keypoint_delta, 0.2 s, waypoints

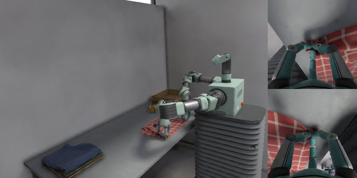R 390 696 1583, 0 100 0, 59 0 -81, 4, tips 0 -12 145, 9 2 143, -7 5 144. L 171 697 1313, 0 100 0, -92 0 40, 6, tips 0 9 145, 9 -5 144, -13 -6 143. Base. Camera 1492, -2 24 97, 100 8 0

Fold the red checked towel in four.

R500501501467500546534500454t500472501i525518503m472515502 L498501498450499522548499479t500532501i525485502m479485504 B500500500
